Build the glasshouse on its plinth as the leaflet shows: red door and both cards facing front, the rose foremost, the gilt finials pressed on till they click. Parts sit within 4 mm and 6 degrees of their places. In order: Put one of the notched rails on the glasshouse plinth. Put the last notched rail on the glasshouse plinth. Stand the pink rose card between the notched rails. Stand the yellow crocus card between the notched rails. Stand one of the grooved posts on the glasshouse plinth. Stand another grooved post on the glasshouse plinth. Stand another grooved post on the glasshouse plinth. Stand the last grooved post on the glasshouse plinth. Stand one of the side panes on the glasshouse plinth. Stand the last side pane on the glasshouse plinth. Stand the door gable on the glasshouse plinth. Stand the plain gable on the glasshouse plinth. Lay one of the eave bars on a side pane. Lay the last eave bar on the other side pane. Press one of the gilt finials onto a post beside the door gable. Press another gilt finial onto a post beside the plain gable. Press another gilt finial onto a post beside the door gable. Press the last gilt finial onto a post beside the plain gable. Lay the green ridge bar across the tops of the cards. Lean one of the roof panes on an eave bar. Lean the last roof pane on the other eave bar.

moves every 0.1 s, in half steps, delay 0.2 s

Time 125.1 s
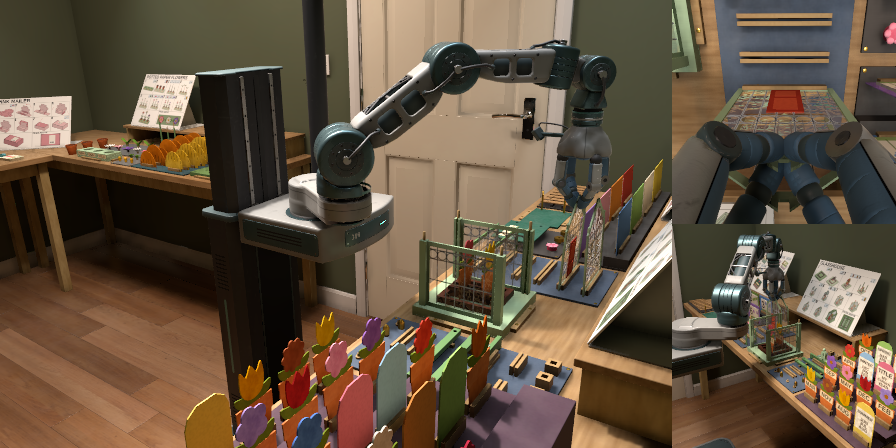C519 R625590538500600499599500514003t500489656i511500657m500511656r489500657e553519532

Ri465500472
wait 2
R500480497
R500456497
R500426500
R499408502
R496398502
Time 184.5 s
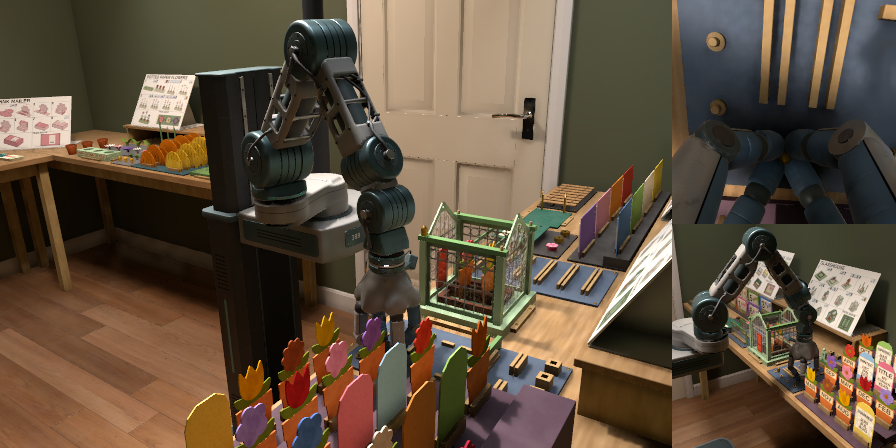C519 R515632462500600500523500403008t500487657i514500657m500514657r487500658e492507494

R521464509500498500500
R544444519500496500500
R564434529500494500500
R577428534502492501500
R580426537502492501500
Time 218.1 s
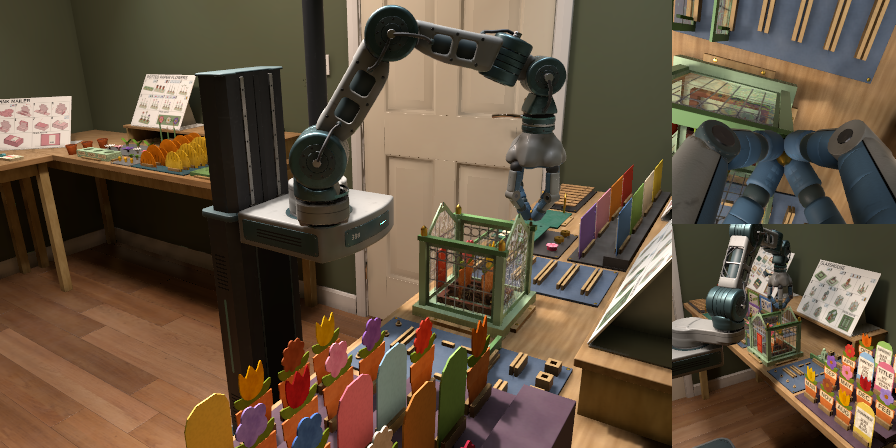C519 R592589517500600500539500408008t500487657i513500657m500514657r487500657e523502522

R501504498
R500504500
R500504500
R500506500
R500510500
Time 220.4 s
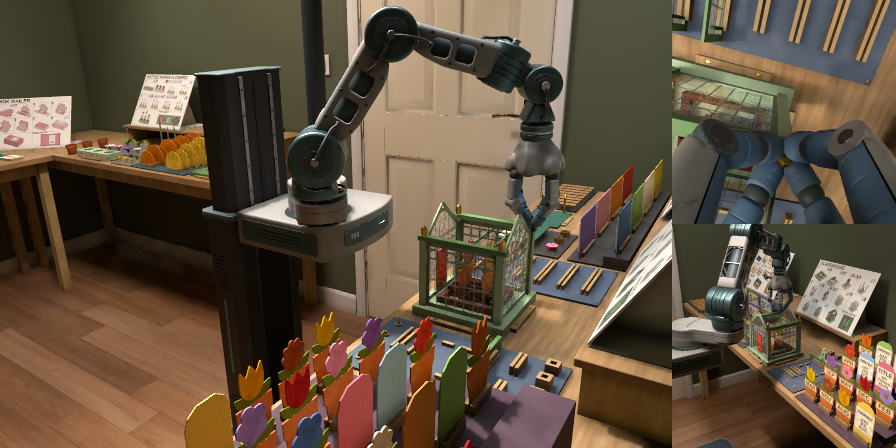C519 R592592516502600500539499408006t500488656i512500656m500513656r487500656e524503521

R500502500t500511494i483500490m500483490r517500490
R498496499t500510495i484500491m500484491r516500491
R498492499
R500492500t500509496i485500492m500484492r515500492
Rm500485492
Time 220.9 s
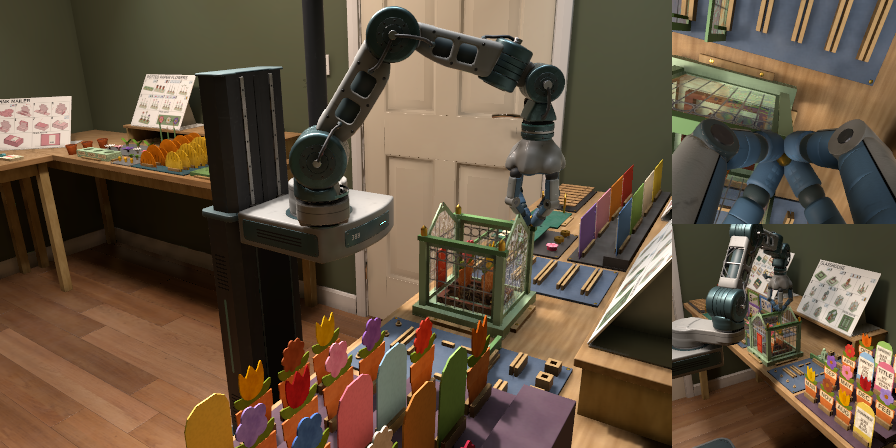C519 R592592516500600500539500408007t500487656i513500657m500513656r487500656e524503522

hold
hold
R500504500r515500492
R500508500
R500508500
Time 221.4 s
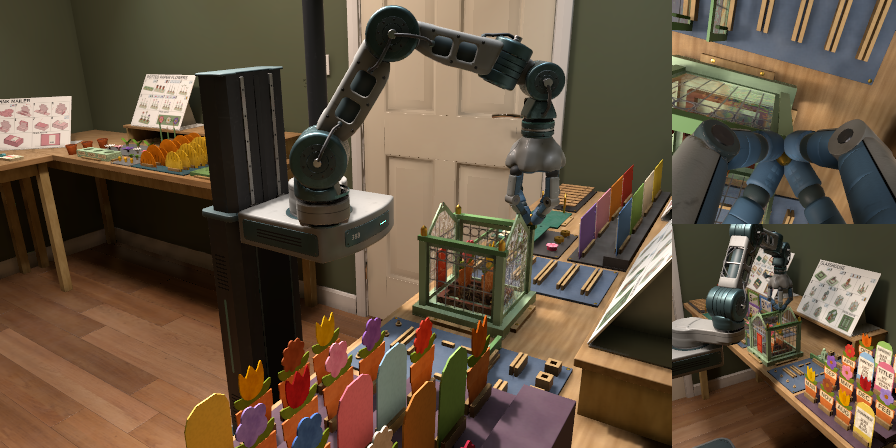C519 R592591516500600500539500408007t500487657i513500657m500513657r487500657e524502522

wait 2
Rt500504498i493500496m500492496r507500496
Rt500499500i501500500m500501500r499500500
Rt500498500i502500500m500502500r498500500
Rt500496500i504500500m500504500r496500500
Rt500494500i506500500m500506500r494500500
Rt500494500i506500500m500506500r494500500
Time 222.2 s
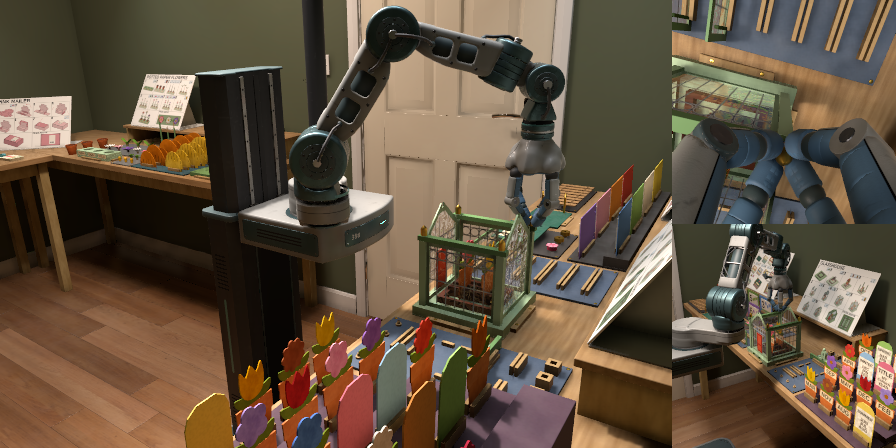C519 R592592516500600500539500408010t500485657i515500657m500515657r485500657e524502521

Rm500504500
hold
hold
hold
R500482500e493502500
R497460500e490498500
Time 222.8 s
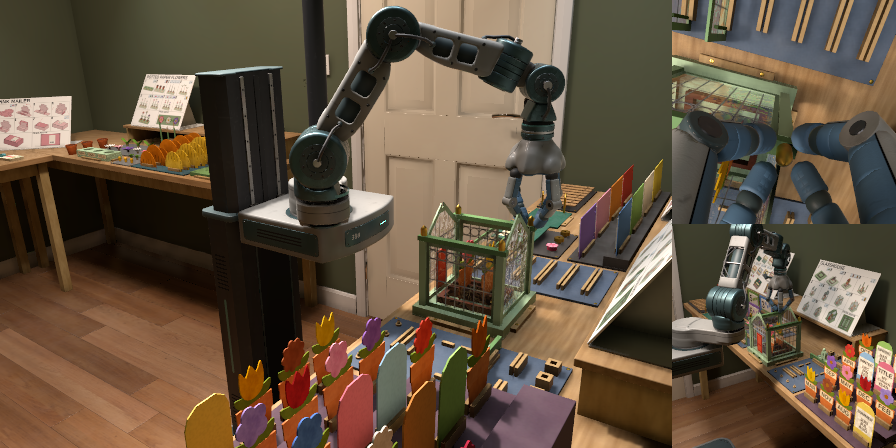C519 R592592516500600500539500408023t500479657i521500657m500521657r479500657e524503521

R481442498502504504500
R464438498504510508500
R434460494507516513500
R409490493509522517500
R398516492510524520500
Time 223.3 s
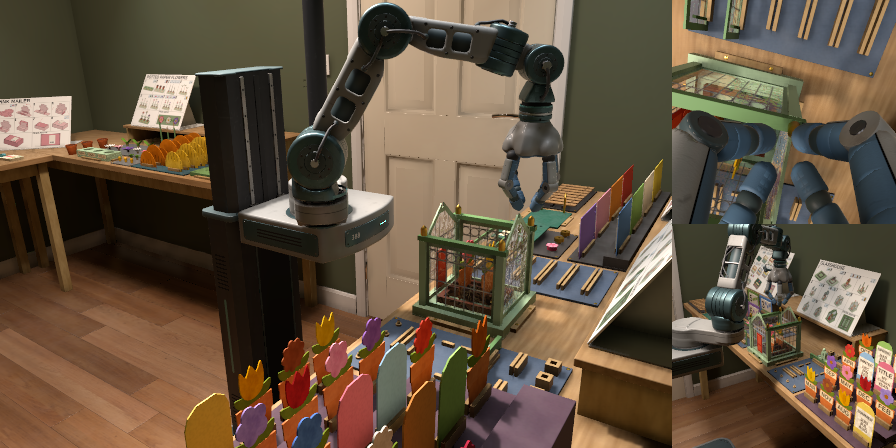C519 R589581516498600502536502407024t500479657i522500657m500521657r478500657e520500521

R402532493510524520500
R421550495509520517500
R445564496509514512500
R471562498
R490548500500502503500
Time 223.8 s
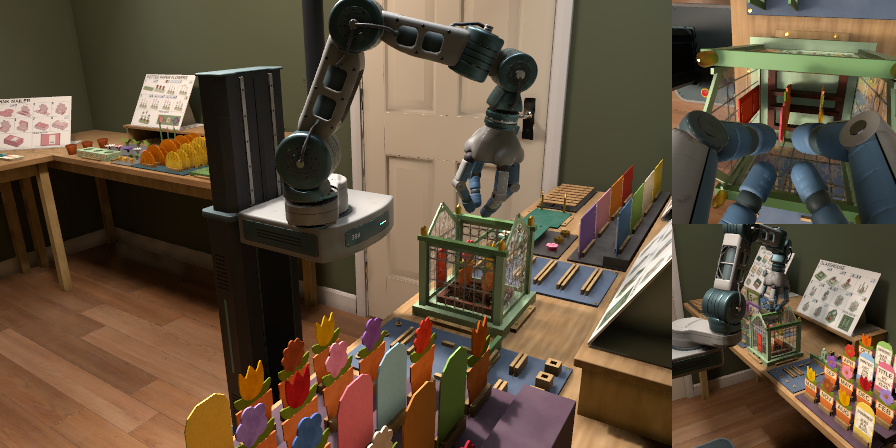C519 R565586515484598511516514402024t500479657i522500657m500521657r478500657e509498518

R499526502
hold
hold
hold
R501510498
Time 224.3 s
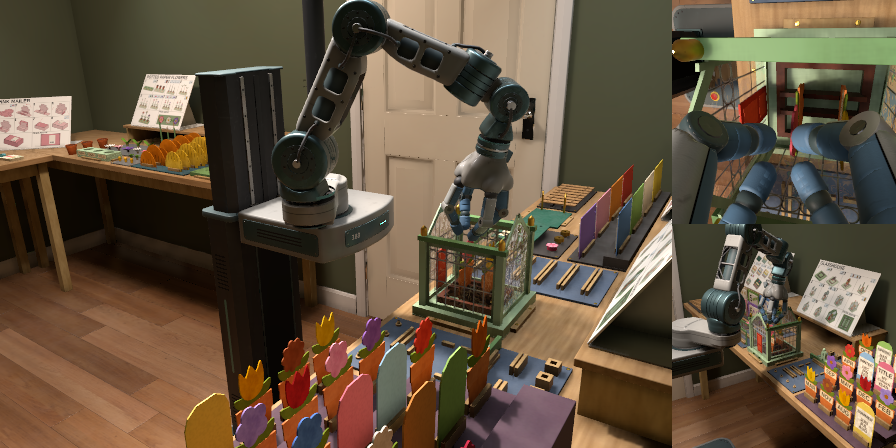C519 R561596515482597513513516402024t500479657i522500657m500521657r478500657e510499517

R501520498
R501526498
R500526500
R499522502
R499516502
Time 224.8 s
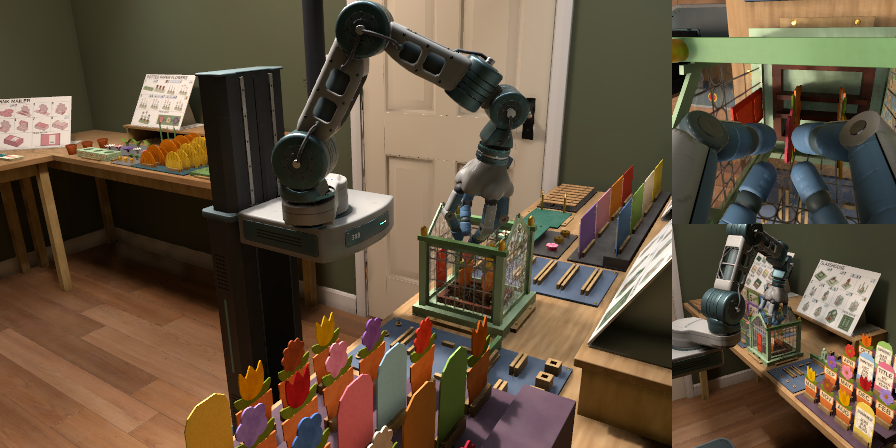C519 R562600515482597513513516402024t500479657i522500657m500521657r478500657e512500517

R496508502
R495502504
R494500505
R494500505
R494500505
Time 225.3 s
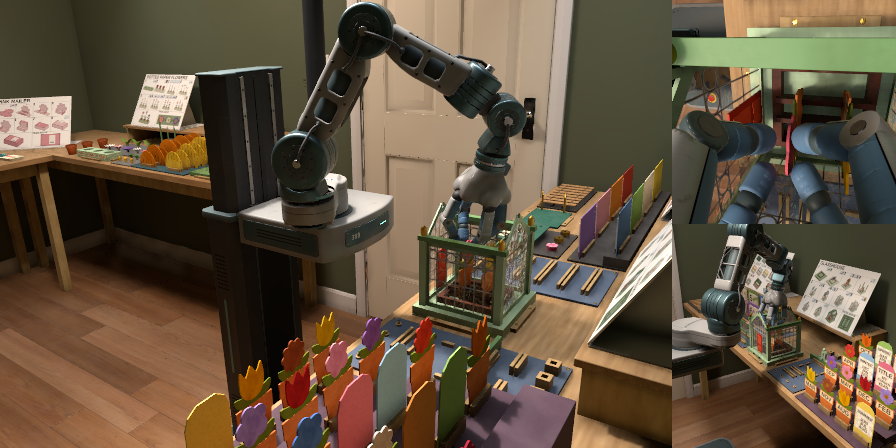C519 R561603515482597513513516402024t500479657i522500657m500521657r478500657e513501517

R495500504
R495500504
R496500502
hold
hold
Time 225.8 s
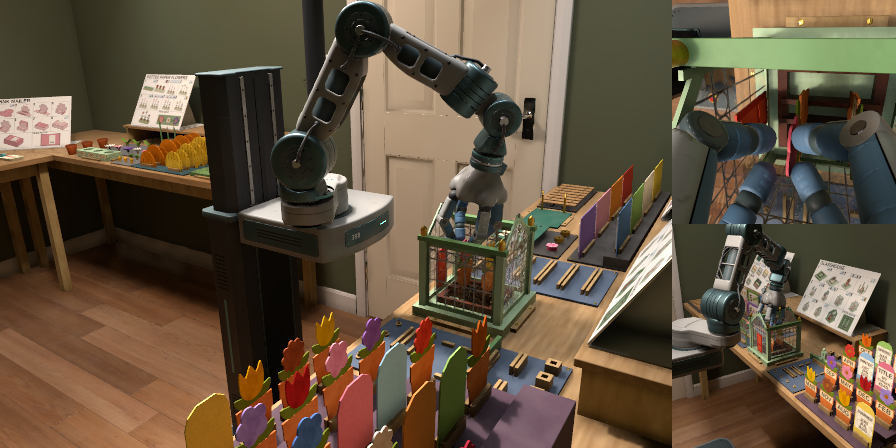C519 R559603517482597513513516402024t500479657i522500657m500521657r478500657e512500518

R501500498
R504500498
R504500498
hold
hold
R502480497t500495500i505500500m500505500r495500500e490500500
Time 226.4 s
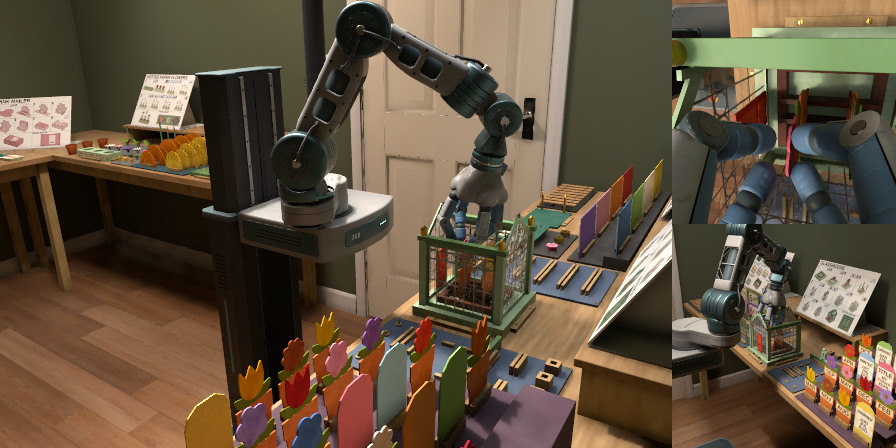C519 R560603516482597513513516402024t500479657i522500657m500521657r478500657e512500517

R505458494e483498499
R502436484
R500426470498500499500
R495440438496500495500
R488464410495500494500
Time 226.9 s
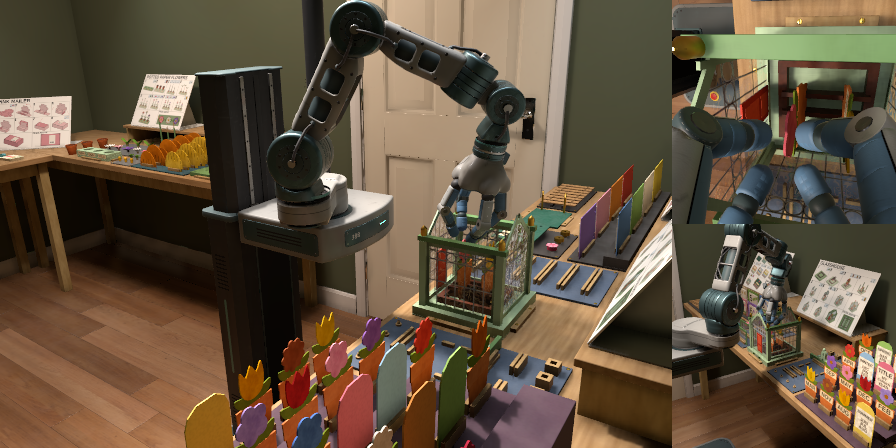C519 R560597515482597513513516402032t500474657i525500657m500525657r475500657e509499517

R485482395493500492500
R486488393493500492500
R486488391492500491500
R486490391492500491500
R486492391492500491500
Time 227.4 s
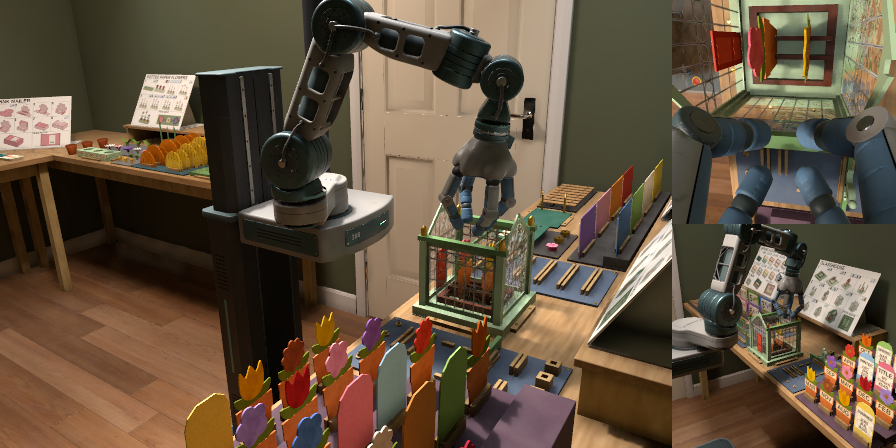C519 R558585493488599509514511402033t500474657i526500657m500526657r474500657e502498513

R486494393492500491500
R486506393492500491500e498520463
R485522398493500492500
R488552417495500494500
R494578442495500494500
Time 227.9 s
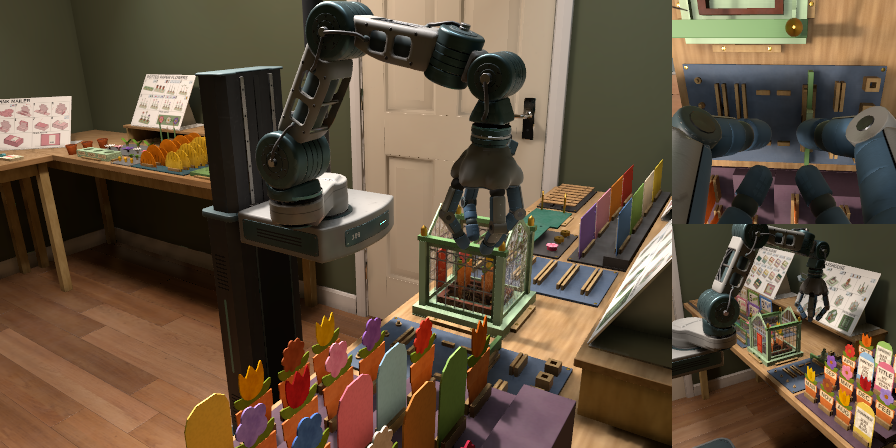C519 R554584465496600503514504401033t500474657i526500657m500526657r474500657e501501505

R499594472
R500594490
R502578501
R500554503
R499526502
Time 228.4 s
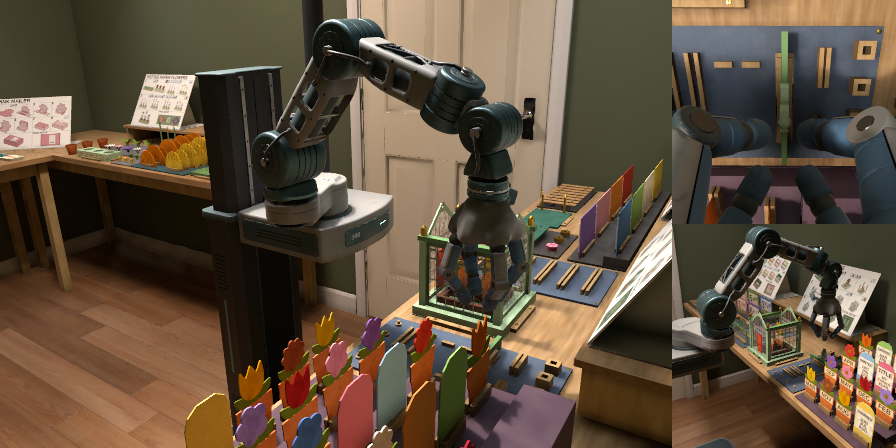C519 R552603451500600501514501401033t500474657i526500657m500526657r473500657e504508496

R499508502
hold
hold
hold
R500514500
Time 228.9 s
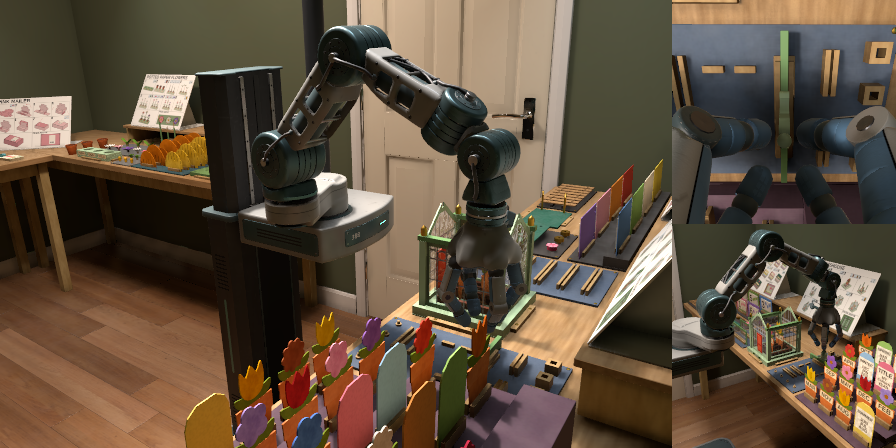C519 R552610452500600500514500401033t500474657i526500657m500526657r473500657e506510495

R500530500
R502546501e507524490
R502552501
R499554502
R500550500
